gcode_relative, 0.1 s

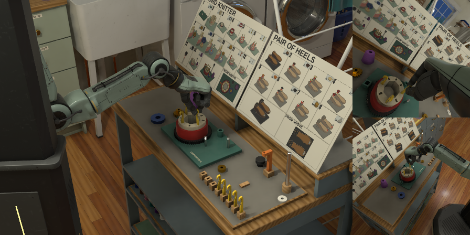R 341 -476 152, 4 -8 -100, 39 -92 9, 0, tips 20 46 149, 22 64 150, 8 54 76, -14 52 67. Base. Camera -1246 -460 1202, 83 3 -56, 0 -100 -5

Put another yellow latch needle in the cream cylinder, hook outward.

G91 G1 X0.1 Y0.5 Z-5.3
